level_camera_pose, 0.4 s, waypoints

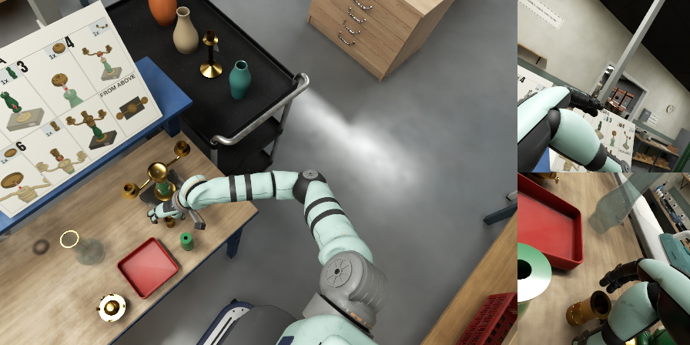R -159 1045 307, 0 100 0, -100 0 -9, 66, tips 13 0 105, 20 78 105, 6 79 105. L -345 518 -55, 62 6 78, 75 27 -61, 81, tips 13 10 103, 18 -89 104, 3 -89 105. Base. Camera 1952, 10 91 41, 99 -11 0
R460761327500600500400500491066t500500500i500500500m500500500 L414630236562506578575527439081t500500500i500500500m500500500 B500500500

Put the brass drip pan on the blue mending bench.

R460736331491599490406494533066t501500500
